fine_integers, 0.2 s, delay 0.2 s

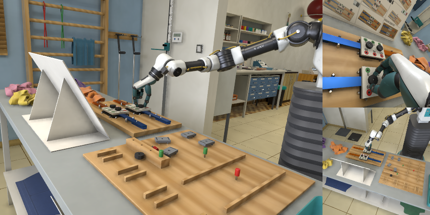R 386 -758 60, 0 0 -100, 64 -77 0, 10, tips 12 28 125, 17 62 126, 7 44 69, -10 42 62, -22 41 56. Base. Camera 1264 -149 315, -84 -48 -24, -51 86 7
38555,-75768,5990,-29519,-10741,-34,1028,1166,2810,12458,1685,6243,12594,657,4432,6911,-1004,4186,6195,-2178,4105,5615,0,0,0

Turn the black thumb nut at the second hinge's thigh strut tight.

38578,-75768,6011,-29530,-10715,-33,1659,775,2474,12459,2128,6709,12596,657,4426,6825,-1006,4185,6209,-2115,4112,5527,3,6,2
